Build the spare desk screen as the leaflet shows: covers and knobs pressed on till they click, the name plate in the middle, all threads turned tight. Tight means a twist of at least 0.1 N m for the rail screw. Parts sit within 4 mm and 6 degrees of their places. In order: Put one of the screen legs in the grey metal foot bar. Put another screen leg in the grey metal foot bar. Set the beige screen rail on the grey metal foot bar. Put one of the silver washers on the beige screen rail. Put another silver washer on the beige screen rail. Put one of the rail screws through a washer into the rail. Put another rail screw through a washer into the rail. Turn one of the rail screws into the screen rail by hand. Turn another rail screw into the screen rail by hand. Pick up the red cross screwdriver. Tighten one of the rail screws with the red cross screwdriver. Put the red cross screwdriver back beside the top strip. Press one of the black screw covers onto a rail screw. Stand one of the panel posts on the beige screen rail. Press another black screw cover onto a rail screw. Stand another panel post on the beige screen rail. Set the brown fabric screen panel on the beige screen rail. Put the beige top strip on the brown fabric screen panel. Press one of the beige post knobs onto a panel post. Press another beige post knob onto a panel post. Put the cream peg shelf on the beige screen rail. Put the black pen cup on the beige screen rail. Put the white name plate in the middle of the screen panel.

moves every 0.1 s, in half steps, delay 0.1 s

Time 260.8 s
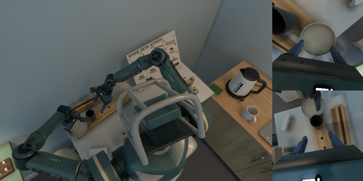C559 R443768383456585470443499582073e531682405 L407788355499600499459499409090e395695292

L500524500500500500516
hold
hold
L500500500
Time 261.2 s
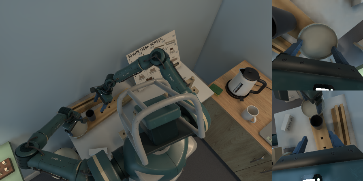C559 R443768383456585470443499582073e531682405 L407791355500600499459499409102e395696293

hold
hold
R489506493 L500488500e498488498
R475514484 L500476500e499484496
R457526472 L500466500e498482491
